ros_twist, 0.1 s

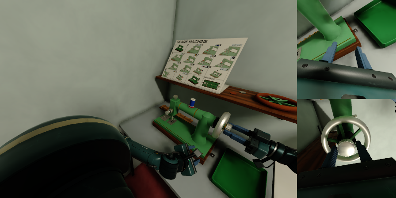R 585 82 1016, -2 100 1, -100 -2 -8, 50. L 452 148 884, 89 -11 -45, -37 -74 -56, 50. Base. Head 50 29. Camera 88 69 1357, 57 67 -48, 76 -65 0

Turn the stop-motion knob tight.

right_twist: {linear: {x: -0.003, y: 0.001, z: 0.003}, angular: {x: 0.04, y: -2.06, z: -0.04}}
right_gripper: {position: 0.050}
left_twist: {linear: {x: 0.000, y: 0.000, z: 0.000}, angular: {x: 0.00, y: 0.00, z: 0.00}}
left_gripper: {position: 0.050}
cmd_vel: {linear: {x: 0.000, y: 0.000}, angular: {z: 0.00}}
head: {pan: 0.00, tilt: 0.00}
